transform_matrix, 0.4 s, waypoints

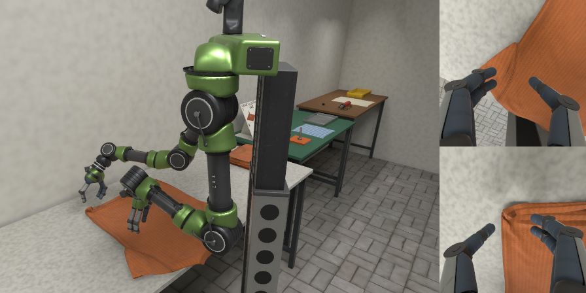R 656 -250 882, 20 3 -98, -57 -81 -14, 59, tips 0 -39 145, 12 38 147, -12 38 147. L 353 29 947, 14 0 -99, -21 -98 -3, 54, tips 0 36 146, 12 -35 147, -12 -35 147. Base. Camera 36 1041 1670, 2 -93 -36, -100 -4 3
right matrix: 0.796 -0.573 0.196 0.656 -0.588 -0.808 0.027 -0.250 0.143 -0.137 -0.980 0.882; gripper: 0.059; thumb: 0.000 -0.039 0.145; index: 0.012 0.038 0.147; middle: -0.012 0.038 0.147
left matrix: 0.968 -0.211 0.138 0.353 -0.213 -0.977 0.002 0.029 0.134 -0.031 -0.990 0.947; gripper: 0.054; thumb: 0.000 0.036 0.146; index: 0.012 -0.035 0.147; middle: -0.012 -0.035 0.147
base: 0.000 0.000 0.000

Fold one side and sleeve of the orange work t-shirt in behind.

right matrix: 0.800 -0.575 0.172 0.659 -0.588 -0.808 0.029 -0.249 0.122 -0.124 -0.985 0.876; gripper: 0.057; thumb: 0.000 -0.038 0.145; index: 0.012 0.037 0.147; middle: -0.012 0.037 0.147
left thumb: 0.000 0.037 0.146; middle: -0.012 -0.034 0.147
